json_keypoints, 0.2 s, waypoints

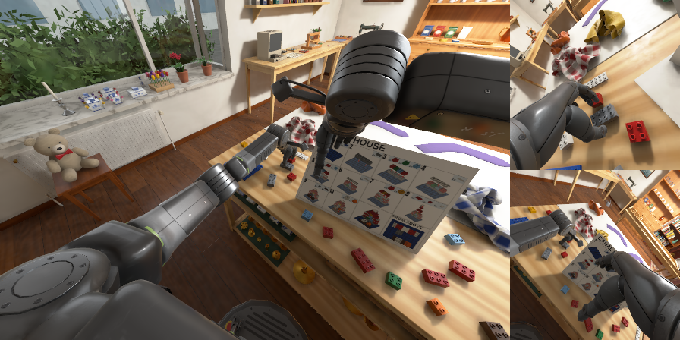R 436 25 331, 0 0 -100, 100 0 0, 96, tips 15 -12 123, 21 106 124, 4 106 125, -13 107 122, -28 104 102. L 716 157 46, 0 0 -100, -98 18 0, 51, tips 15 -14 124, 24 -80 126, 6 -80 125, -10 -40 66, -21 -39 59. Base. Head 25 42. Camera 94 35 594, 64 31 -70, 42 -91 -2
{"right": {"points": [436.4, 25.4, 451.3, 378.2, 24.9, 331.4, 494.2, 24.9, 331.2], "thumb": [14.9, -12.0, 123.1], "index": [21.1, 105.6, 124.2], "middle": [3.9, 106.3, 125.3], "ring": [-12.6, 106.7, 121.6], "little": [-28.2, 104.4, 102.2]}, "left": {"points": [715.6, 157.4, 166.0, 680.7, 163.2, 46.0, 750.3, 150.5, 46.0], "thumb": [15.4, -14.1, 124.3], "index": [23.5, -79.7, 125.6], "middle": [6.4, -80.1, 125.1], "ring": [-9.8, -40.0, 66.3], "little": [-21.0, -39.3, 59.5]}, "base": [0.0, 0.0, 0.000], "head": [0.431, 0.733]}

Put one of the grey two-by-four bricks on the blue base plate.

{"right": {"points": [436.8, 24.7, 451.1, 378.6, 24.6, 331.2, 494.6, 24.6, 331.0]}, "left": {"points": [714.9, 156.4, 149.7, 684.2, 162.5, 29.7, 745.6, 151.5, 29.6], "thumb": [15.3, -17.9, 124.3], "index": [23.5, -74.4, 125.6], "middle": [6.4, -75.1, 125.1], "ring": [-9.9, -40.0, 65.9], "little": [-21.5, -39.3, 59.3]}, "base": [-0.1, -0.3, 0.001]}
